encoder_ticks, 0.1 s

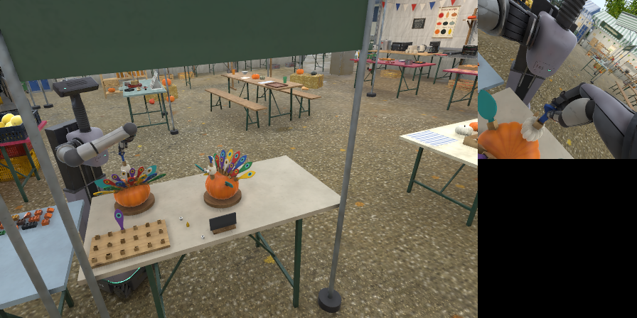R joints 103 32 98 94 -33 -107 -64, 344 -32 318, -20 -19 -96, -82 57 6, 0, tips 12 34 104, 19 46 105, 5 46 105, -9 36 47. Torso joints 767. Base. Camera 1556 -1067 936, -38 82 -43, 91 40 -5
3221,2416,3167,3115,1670,834,1322,0,12,34,104,19,46,105,5,46,105,-9,36,47,767,0,0,2048

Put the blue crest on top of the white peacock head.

3213,2418,3161,3120,1662,840,1314,0,17,65,86,16,31,98,4,29,94,-9,36,47,767,0,0,2048
